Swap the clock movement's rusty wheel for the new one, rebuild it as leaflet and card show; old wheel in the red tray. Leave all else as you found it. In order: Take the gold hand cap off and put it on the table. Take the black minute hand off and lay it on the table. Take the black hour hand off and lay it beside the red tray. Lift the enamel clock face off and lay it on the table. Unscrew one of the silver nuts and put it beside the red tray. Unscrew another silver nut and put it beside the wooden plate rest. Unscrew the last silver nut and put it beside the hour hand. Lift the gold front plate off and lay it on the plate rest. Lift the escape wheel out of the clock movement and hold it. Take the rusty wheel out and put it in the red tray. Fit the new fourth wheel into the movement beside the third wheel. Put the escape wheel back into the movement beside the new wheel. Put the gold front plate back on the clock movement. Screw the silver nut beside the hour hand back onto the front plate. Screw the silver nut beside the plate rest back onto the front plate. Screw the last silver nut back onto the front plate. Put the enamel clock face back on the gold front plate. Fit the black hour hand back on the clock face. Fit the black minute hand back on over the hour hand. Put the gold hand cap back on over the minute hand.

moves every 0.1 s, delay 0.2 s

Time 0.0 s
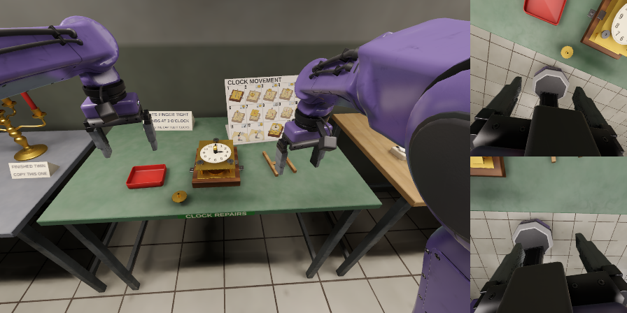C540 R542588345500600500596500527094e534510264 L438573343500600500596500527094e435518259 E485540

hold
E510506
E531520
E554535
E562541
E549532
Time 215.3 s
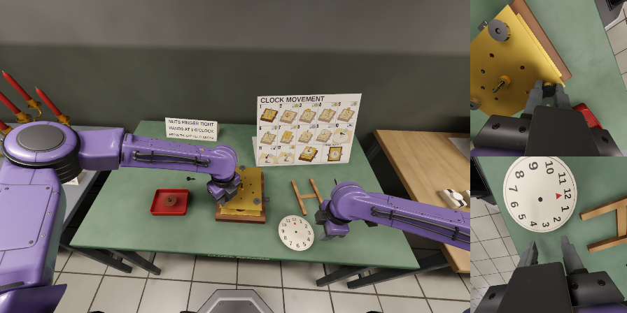C550 R572664307500600500506500600044e632575258 L492653329500600500412500452024e418567306 E500550

L500500500499581500500e493521499
L500500500499581500500
L500500500499580500500e494519498
L500500500500567500500
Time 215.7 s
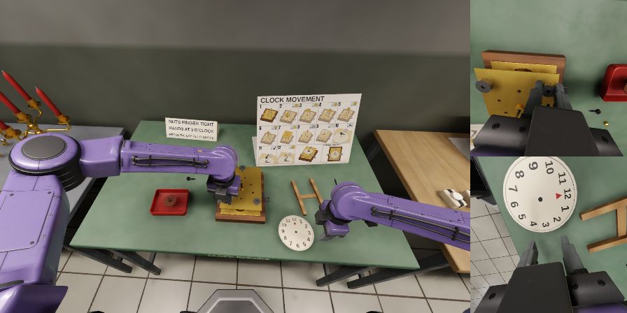C550 R572664307500600500506500600044e632575259 L492653329500600500408500539024e416573305 E500550

L500500500500543499500
hold
hold
hold
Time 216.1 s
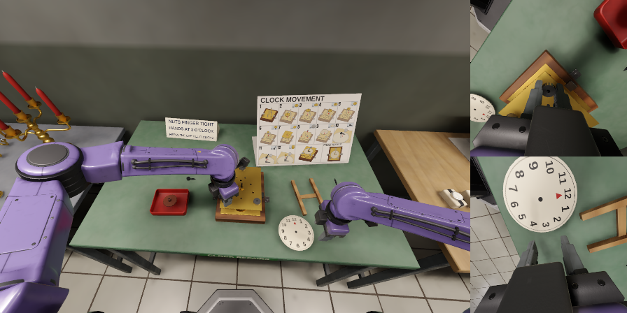C550 R572664307500600500506500600044e632575258 L492653329500600500453500588024e415576305 E500550

hold
L500500500500500500510
hold
hold
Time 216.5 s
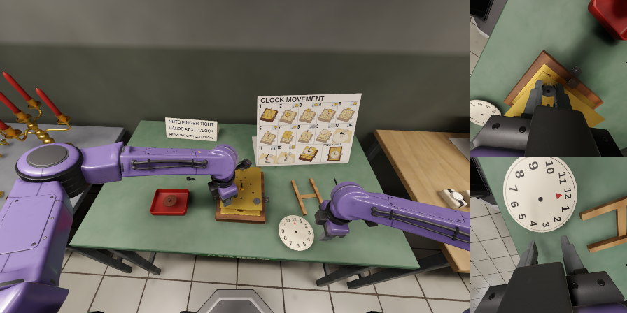C550 R572664307500600500506500600044e632575258 L492653330500600500456500590025e415576305 E500550

hold
L500500500500496500500
L500500500500475500500e500498500
L500500500500451500500
L500500500500432500500e504488501
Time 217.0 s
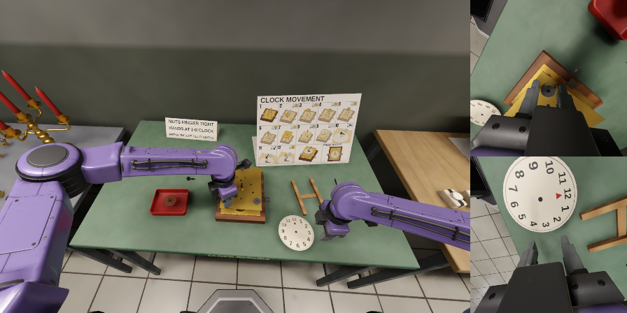C550 R572664307500600500506500600044e632575258 L492653330500600500454500589034e415576305 E500550

L500500500500424500500
L500500499500421500500e504483501
L500499499500420500500
L499499499500420500500e508479501
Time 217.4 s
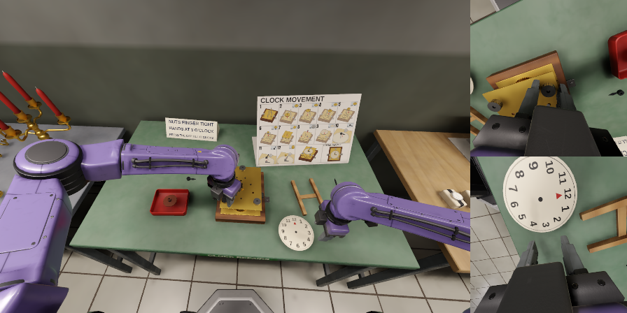C550 R572664307500600500506500600044e632575258 L492653330500600500407500536034e416572306 E500550

L499499500500420500500e509481501
L499500500500420500500
L500500500500420500500e510480500
L500500500500420500500
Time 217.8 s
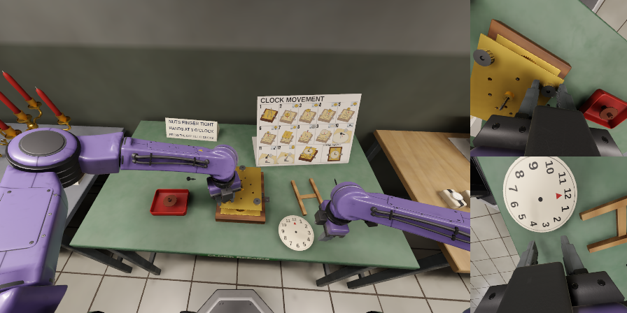C550 R572665307500600500506500600044e632575259 L492653329500600500413500450034e419565306 E500550

L500500500500419500500e512479499
L500500500500419500500
L500500500499419500500e514478498
L500499500500420500500
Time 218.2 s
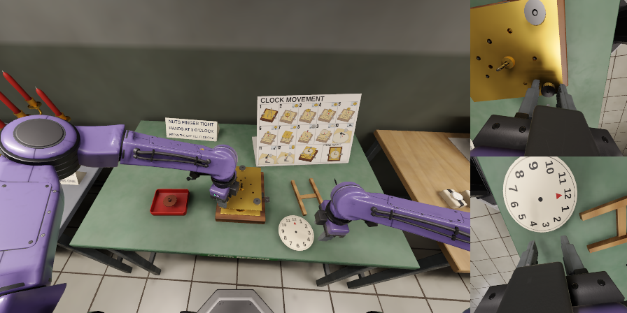C550 R572664307500600500506500600044e632575259 L492653329500600500485500401034e422558305 E500550

L499499500500420500500e517477496
L499499500500420500500
L499500500500420500500e520477494
L500499501500420500500
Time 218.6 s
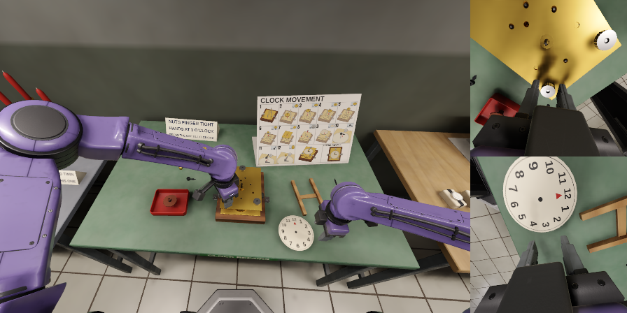C550 R572665307500600500506500600044e632576258 L492653329500600500568500427034e428550304 E500550

L500500500500420500500e525477492
L500499500500420500500
L500500500500424500500e527479490
L500499501500444500500
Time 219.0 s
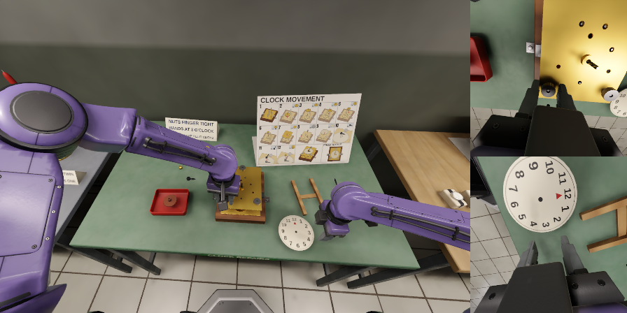C550 R572664307500600500506500600044e632575258 L492653329500600500600500507034e436542302 E500550

hold
hold
L499500500
L499500500500499500500
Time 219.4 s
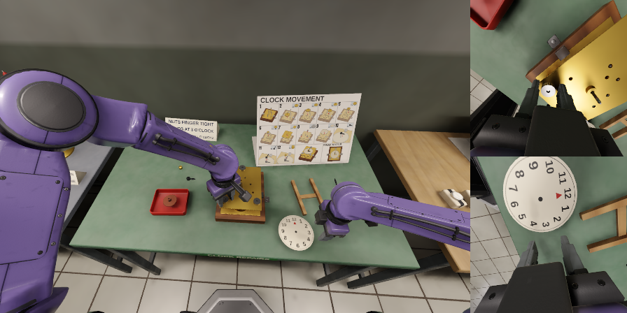C550 R572664307500600500506500600044e632575259 L492653330500600500579500561034e441538300 E500550

hold
hold
hold
L500500500500500500466
hold
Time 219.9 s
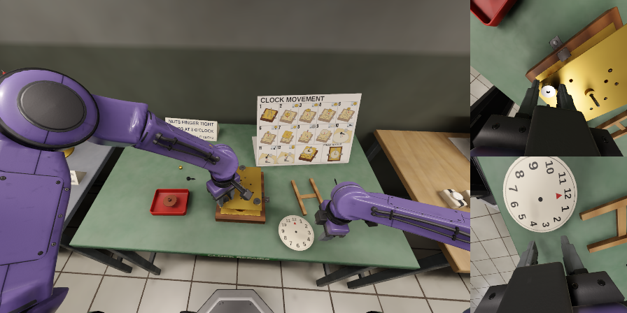C550 R572664307500600500506500600044e632575258 L492653330500600500578500563034e441538300 E500550

hold
hold
L500500499500514500500
L500500499500538500500e484511506
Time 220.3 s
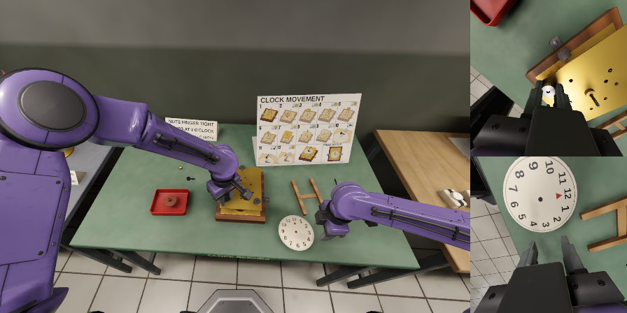C550 R572664307500600500506500600044e632575258 L492653330500600500578500563024e442538300 E500550

L500500499500560500500
L500500499500573500500e472524511
L500500499499578500500
L500500499499580500500e472527509
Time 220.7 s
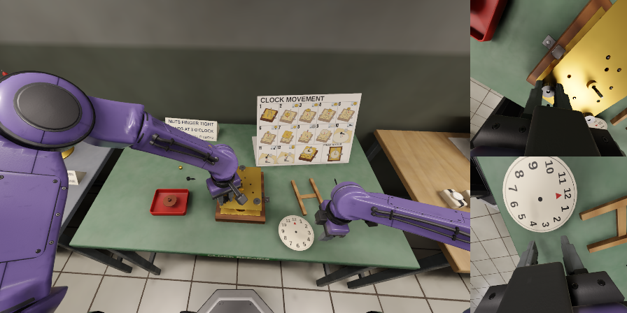C550 R572664307500600500506500600044e632575258 L492653329500600500597500526024e436542302 E500550

L500500499499580500500
L500500499499580500500e477527506
L500500499500580500500
L499500499500580499500e480527504
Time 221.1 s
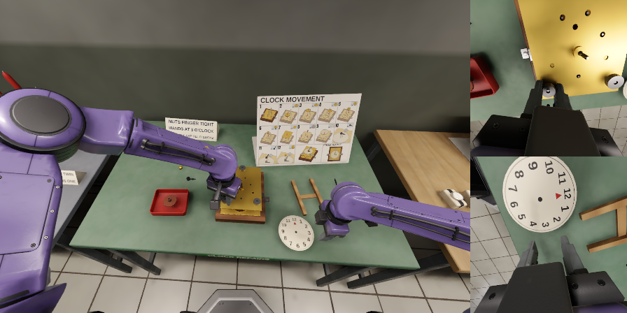C550 R572664307500600500506500600044e632575258 L492653329499600500581501441024e428550304 E500550

L499500499499580499500
L499500500499580500500e482525502
L499500500499581500500
L499500500500581500500e487525501
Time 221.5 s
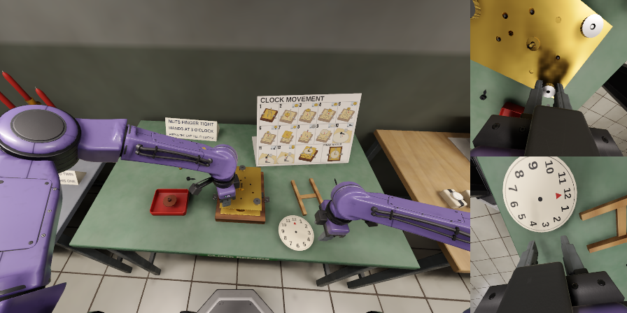C550 R572664307500600500506500600044e632575258 L492653329500600500505500400024e422558305 E500550

L499500500500580500500
L499500500500580500500e490523500
L499500500500580500500
L499500500500581500500e491520499
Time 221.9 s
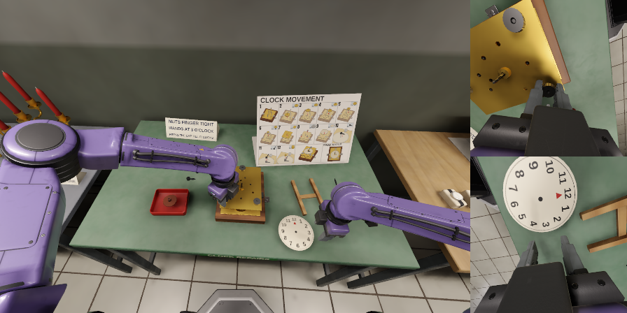C550 R572664307500600500506500600044e632575258 L492653329500600500425500434024e418565306 E500550

L500500501500581500500
L500500501500580500500e494521500
L500500501500580500500
L500500501500580500500e495521498
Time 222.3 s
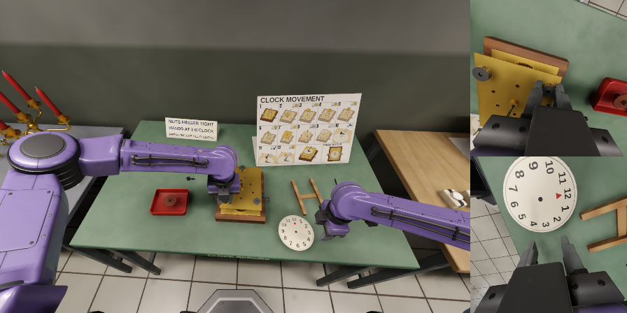C550 R572664307500600500506500600044e632575258 L492653329500600500402500518024e416572306 E500550

L500500501500567500500
L500500500500543500500
hold
L500500500500507500500
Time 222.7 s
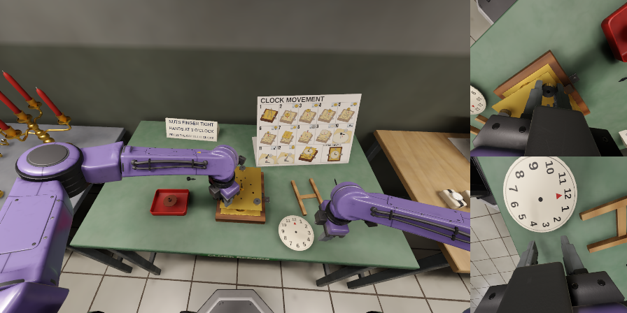C550 R572665307500600500506500600044e632575259 L492654329500600500446500584024e415578305 E500550

hold
hold
hold
L501500500500500500510
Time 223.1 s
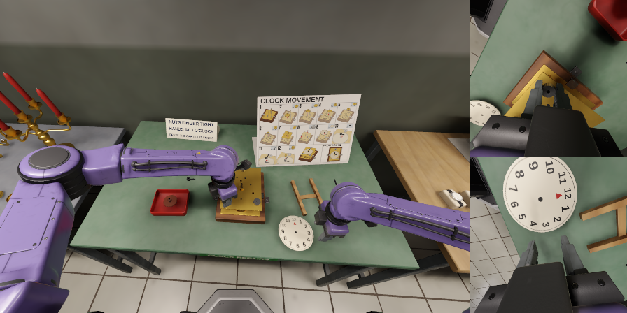C550 R572665307500600500506500600044e632576259 L492654329500600500456500590024e415578305 E500550

hold
hold
L500500500
L499500500500496500500
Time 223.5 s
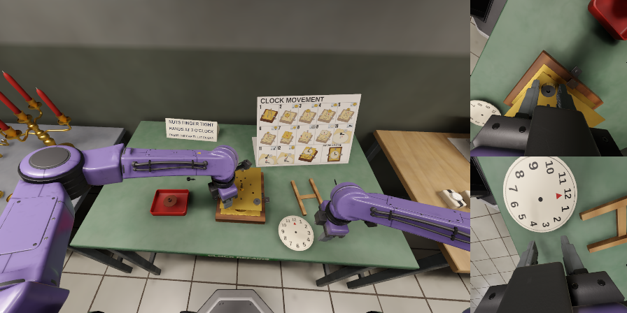C550 R572665307500600500506500600044e632576259 L492654329500600500456500590034e415578305 E500550

L499500500500477500500
L500500500500454500500e501490501
L500500500500437500500
L500499500500429500500e503485501
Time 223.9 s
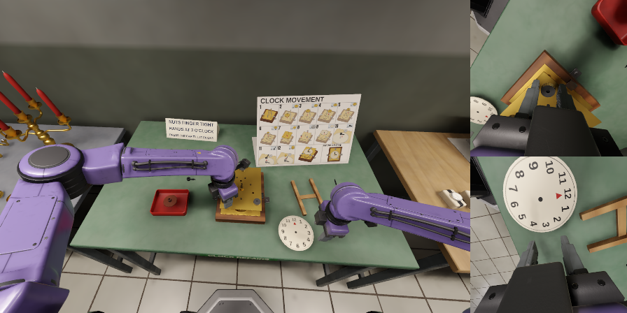C550 R572665307500600500506500600044e632576259 L492654329500600500439500579034e415576305 E500550

L500499500500426500500
L500500499500425500500e505484501
L500500500500425500500
L500500500500425500500e507484501
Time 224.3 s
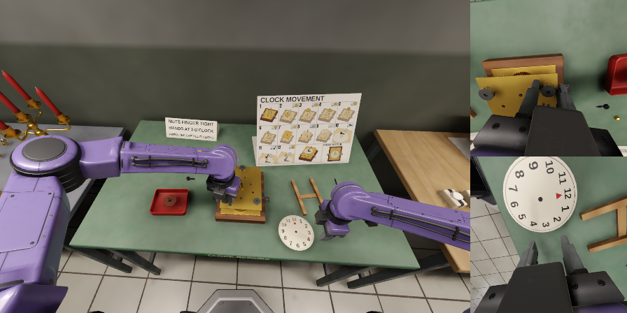C550 R572664307500600500506500600044e632575258 L492653329500600500401500511034e417570306 E500550

L500500500500425500500
L500500500500425500500e507483500
L500499500500426500500
L500499500500426500500e511482500
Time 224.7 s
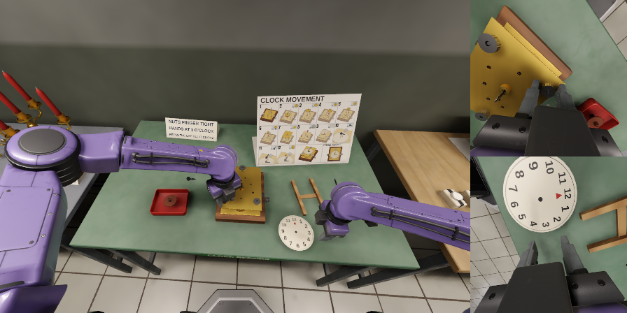C550 R572664307500600500506500600044e632575259 L492654329500600500426500433034e419565306 E500550

L499499500500425500500
L499500500500425500500e512481499
L499500500499425500500
L500500500499425500500e514481498
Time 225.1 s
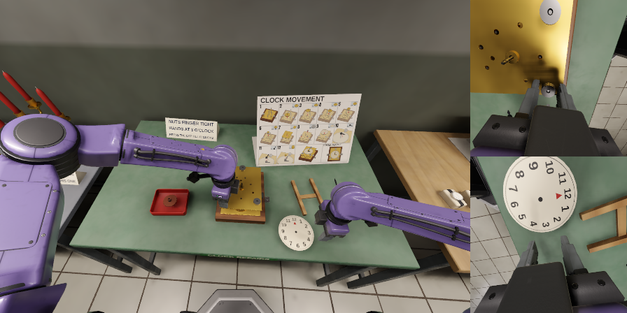C550 R572664307500600500506500600044e632575259 L492654329500600500499500400034e422558306 E500550

L500500500500425500500
L500500500500425500500e518478496
L500499500500425500500
L500499500500425500500e520478494
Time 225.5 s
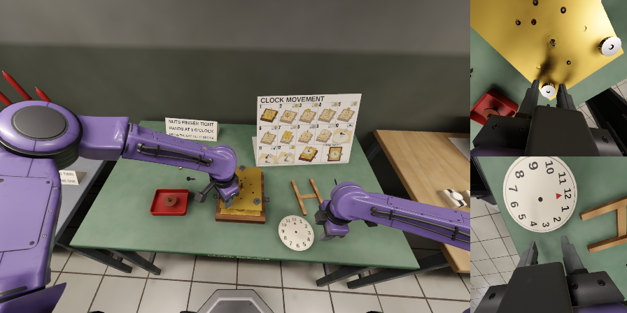C550 R572664307500600500506500600044e632575259 L492654329500600500574500433034e427551305 E500550

L500499500500425500500
L499500500500426500500
L499500500500426500500e526478491
L499500500500429500500
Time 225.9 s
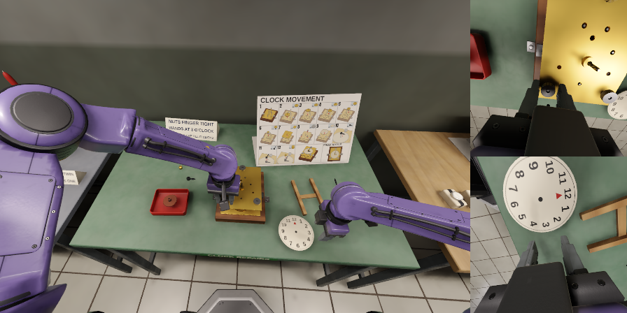C550 R572664307500600500506500600044e632575258 L492653329500600500600500510034e435543302 E500550

L500499500500448500500
hold
L500500501500489500500
hold
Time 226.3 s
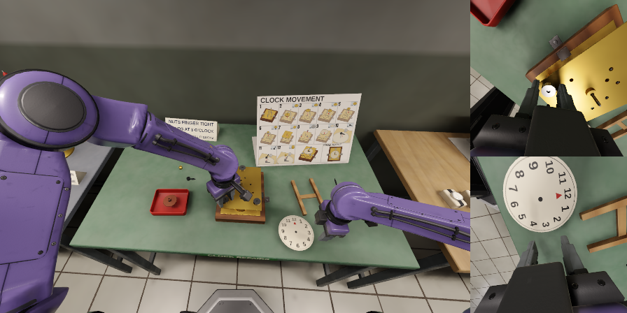C550 R572664307500600500506500600044e632575259 L492653329500600500574500567034e442538300 E500550

hold
hold
L500499500500500500466
hold
hold
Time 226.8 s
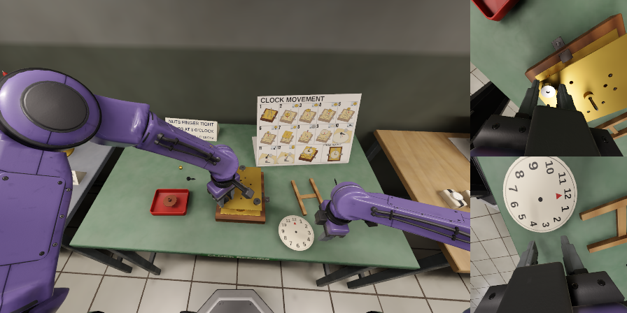C550 R572664307500600500506500600044e632575258 L492654330500600500572500569034e442538300 E500550

hold
L500500500500513500500
L500500500500537500500e483512507
L500500500500559500500
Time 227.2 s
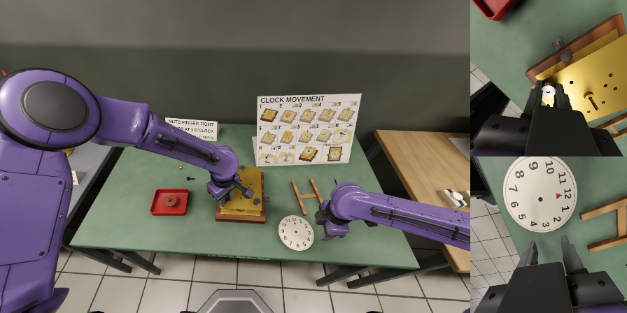C550 R572664307500600500506500600044e632575258 L492654329500600500573500569024e442538300 E500550

L500500500500573500500e470522510
L500500500500578500500
L500500500499579500500e471527509
L500500500499579500500
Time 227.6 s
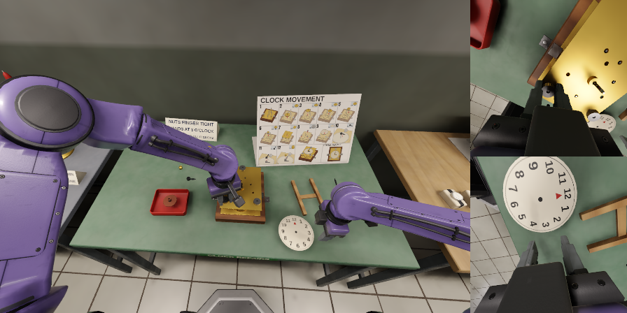C550 R572664307500600500506500600044e632575258 L492654329500600500599500513024e434544303 E500550

L500500500499580500500e476527506
L500500500500580499500
L500500500500580499500e480527504
L500500500500579499500
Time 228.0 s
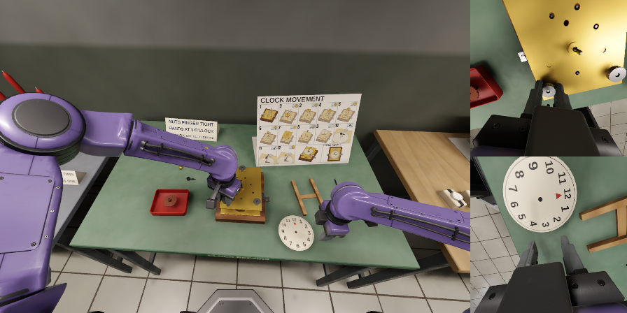C550 R572664307500600500506500600044e632576258 L492654329499600500573500431024e427552305 E500550

L500500500499579500500e482525502
L500500500499580500500
L500500500500580500500e487524501
L500500500500580500500
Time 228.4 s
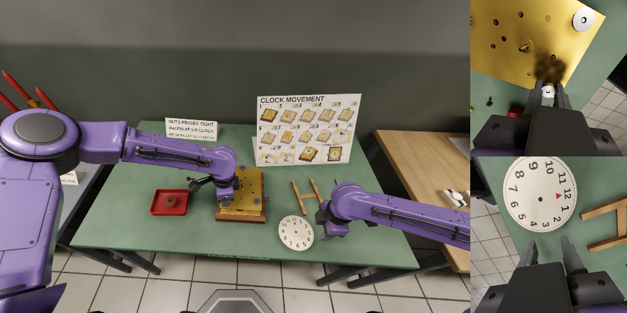C550 R572664307500600500506500600044e632575258 L492654329500600500493500400024e422560306 E500550

L500499500500580500500e490521500
L500499500499580500500
L500499500499580500500e491520499
L500499500499579500500
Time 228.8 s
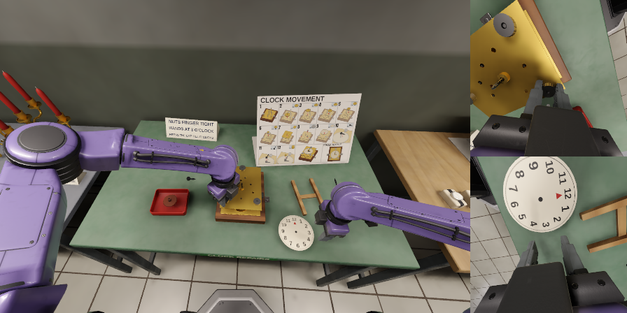C550 R572664307500600500506500600044e632575258 L492654329500600500418500443024e418567306 E500550

L500499500500579500500e493521499
L500499500500580499500
L500499500500580499500e494519498
L500499500500580499500
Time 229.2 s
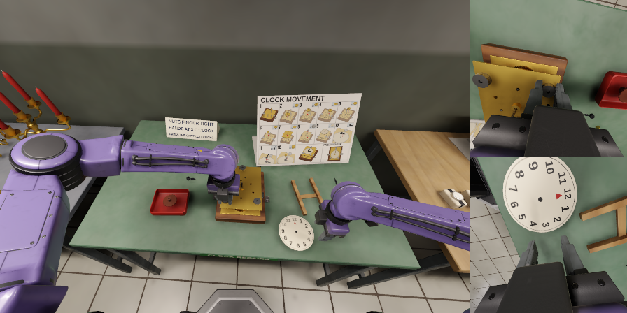C550 R572664307500600500506500600044e632575258 L492654329499600500404500528024e416573305 E500550

L500500500500580500500e494520497
L500500500500567500500
L500500500500544500500
L499500500500522500500
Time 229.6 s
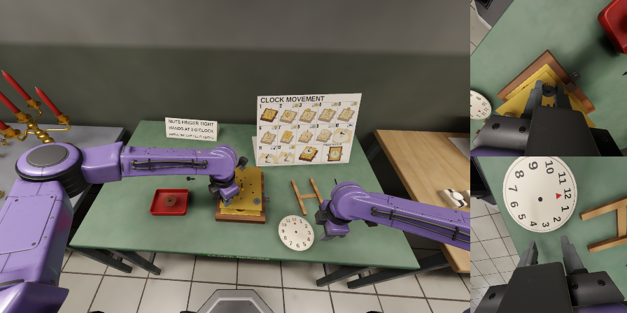C550 R572664307500600500506500600044e632575258 L492654329500600500460500592024e414579305 E500550

hold
L499500500500503500500
hold
hold
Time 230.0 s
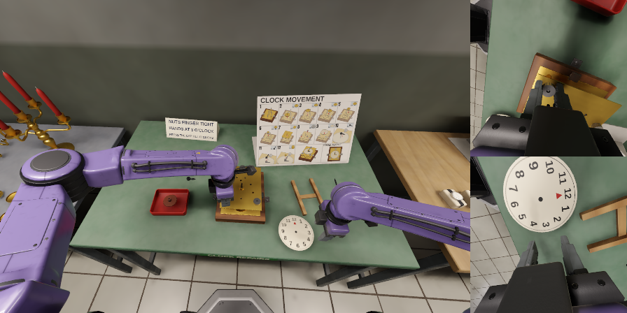C550 R572664307500600500506500600044e632575259 L492654330500600500486500599024e414580305 E500550

L500500500500500500520
hold
hold
hold
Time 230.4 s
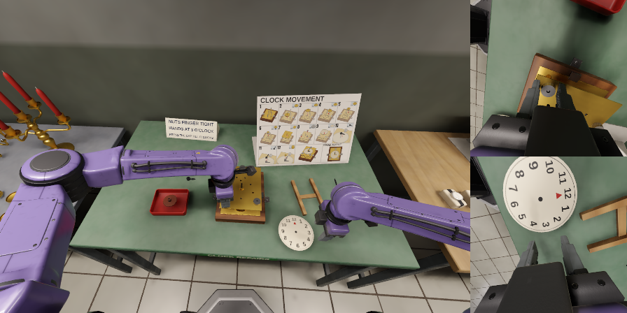C550 R572664307500600500506500600044e632575259 L492654330500600500487500599044e414580305 E500550

L500498500
L500491500500499500500
L501483499500495500500
L506477497500481500500
L514477493500464500500e511480504
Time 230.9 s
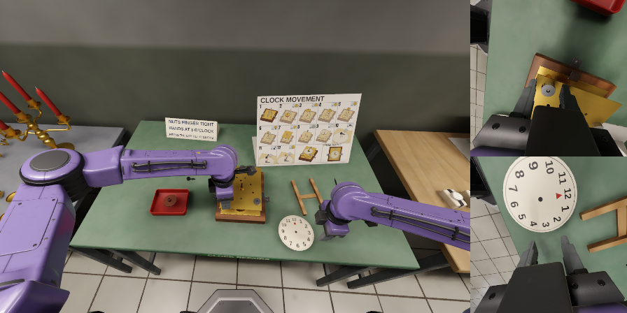C550 R572664307500600500506500600044e632575258 L492652330500600500486500599044e414578305 E500550

L527484487500447500500e522477507
L538492482500435500500e533479509
L545499479500428500500e543477509
L548502477500424500500e550479508
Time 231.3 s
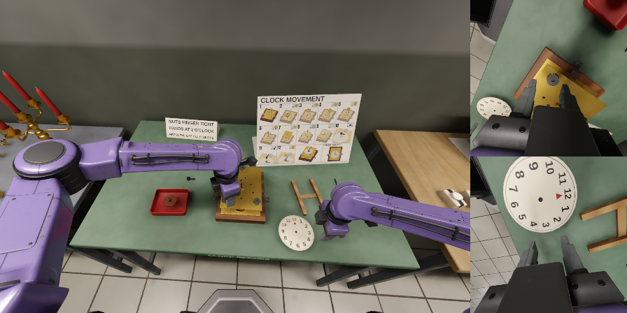C550 R572664307500600500506500600044e632575258 L497646327500600500448500586044e420571307 E500550

L549503476500423500500e553479505
L549503476500423500500e554477501
L548504476500423500500e555478497
L547507477500423500500e555482494
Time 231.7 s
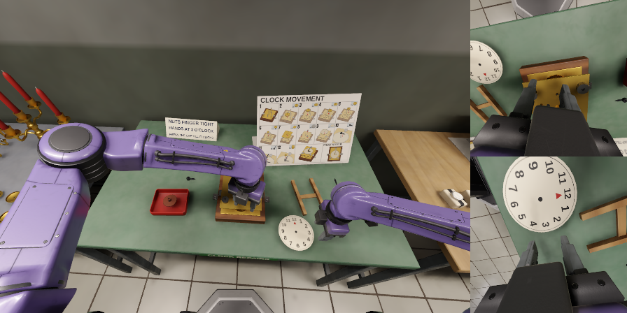C550 R572665307500600500506500600044e632575259 L513647320500600500402500519044e436565309 E500550

L542516480500423500500e551488492
L535527483500424500500e549493490
L527536487501426500500e546499489
L521540490501431500500e540504489
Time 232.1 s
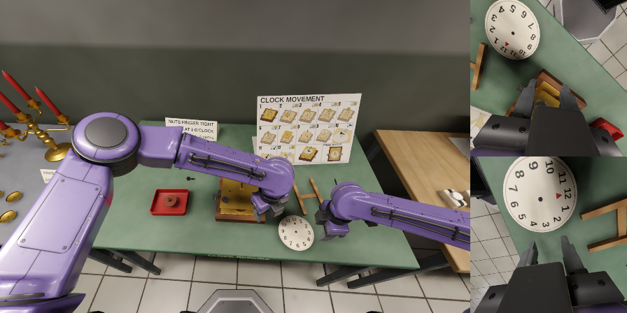C550 R572664307500600500506500600044e632575259 L527650313499600500422499438044e454560307 E500550

L514535494501446499500e530508492
L508527496500463499500e516510496
L503515498500479499500e505510500
L500507500e500506501
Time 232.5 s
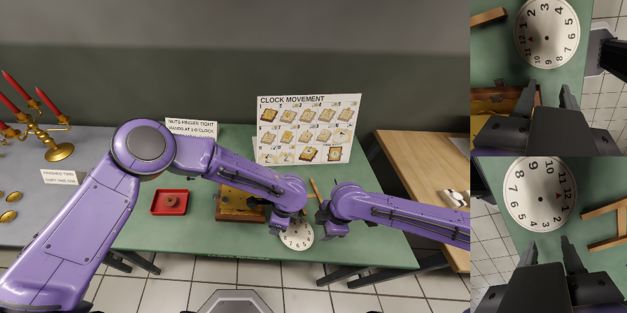C550 R572664307500600500506500600044e632575259 L534662310499600500482500402044e465562304 E500550

hold
hold
hold
R500504500 L500504499
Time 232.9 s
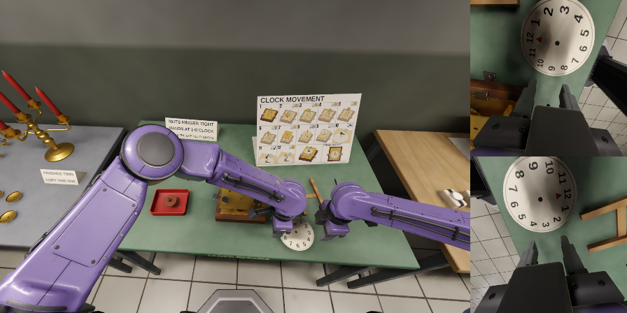C550 R572664307500600500506500600044e632575258 L535664309500600500495500400044e465563304 E500550

R499509500 L500509499
R499515500 L500515499e500515502
R499519500 L500518500e499521503
R500518499 L500517500e497520503
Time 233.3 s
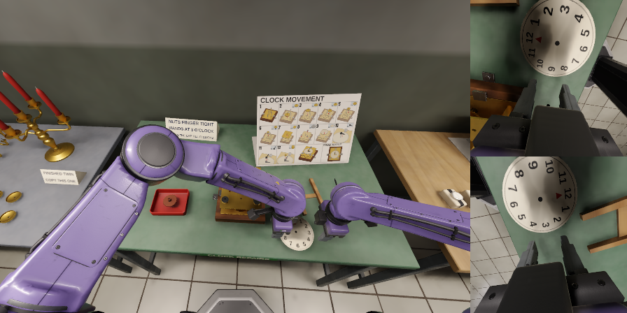C550 R572666307500600500506500600044e631576260 L535666309500600500495500400044e465565304 E500550

R500514500 L499514500
hold
L500504500
hold
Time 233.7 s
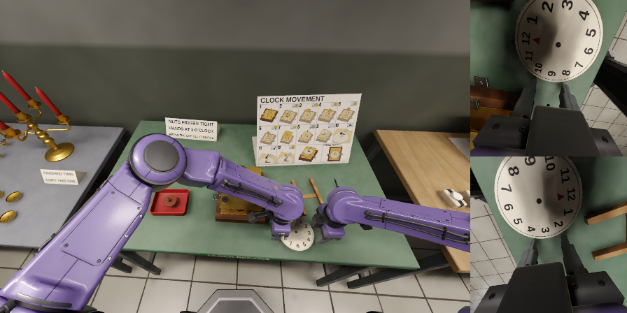C550 R572672307500600500506500600044e631577262 L535671309500600500495500400044e465570304 E500550

hold
hold
R497500500 L502500500
R495500500 L505500500
R494500500 L506500499e502504499
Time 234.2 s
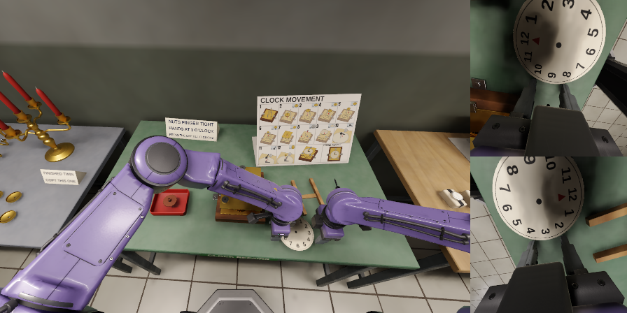C550 R572672307500600500506500600044e631577262 L535672309500600500495500400044e465571304 E500550

R495500500 L505500499e501507500
L503500500e498507501
R497499500 L502499500
R497493500500500500500 L502493500e497502501
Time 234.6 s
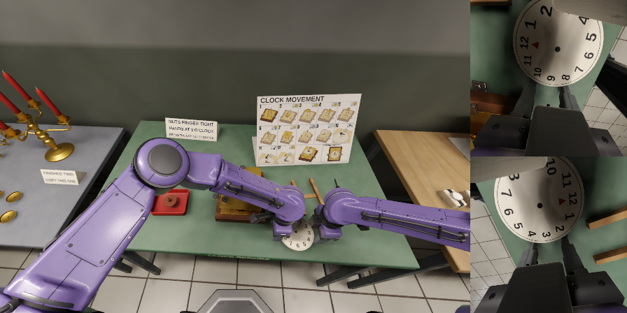C550 R571672307500600500506500600044e630577264 L536672309499600500495500400044e465572304 E500550

R497486501 L502486500e494497502
R493474503 L498474503e490487503
R488465506 L493464506e484478504
R480459512 L486459511e477474505
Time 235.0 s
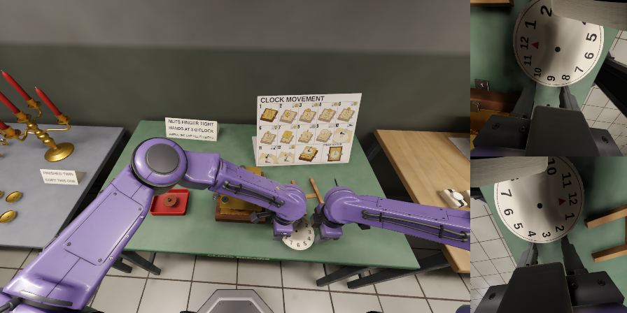C550 R571668307501600500506500600044e630576263 L536668309499600500495500400044e464571305 E500550

R474458517 L479458516
R470458520 L475458519
R468459522 L473459521
R465463524e482484532 L470463523
